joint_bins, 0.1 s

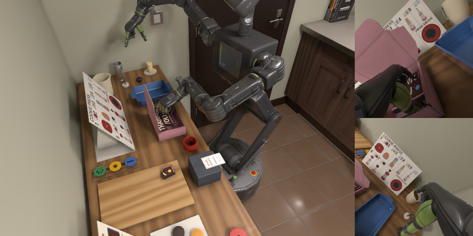R joints 0 116 20 105 106 -67 24, 436 -398 350, 0 0 -100, 100 0 0, 72, tips 15 -12 123, 15 106 124, 6 43 74, -10 40 66, -21 39 60. L joints 73 0 -103 101 17 -90 101, 442 -124 31, 28 -4 -96, -95 13 -28, 45, tips 15 -5 124, 15 -86 125, 6 -44 72, -10 -40 64, -22 -39 57. Torso joints 442. Base. Camera 862 814 942, -34 -64 -68, -85 52 -6

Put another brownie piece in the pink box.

128 128 128 128 128 128 128 190 128 128 128 128 128 128 128 128 128 128 128 128 128 128 128 128 128 128 127 128 129 127 125 128 128 128 128 128 128 128 128 128 128 128 129 128 128 128 128 128 128 128
